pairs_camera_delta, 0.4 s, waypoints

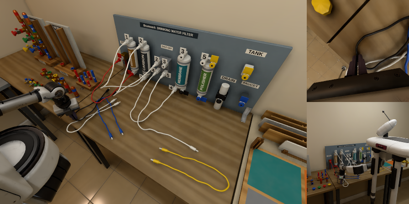R -453 86 862, -1 63 78, 88 -37 30, 5. Base. Camera 684, -4 -69 -72

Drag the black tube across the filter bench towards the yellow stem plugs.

position x=+57 y=-78 z=-126 rotation rx=+0.6 ry=+3.6 rz=+3.7 grip=-5 | base forward=+0 left=+0 turn_left=+0.0
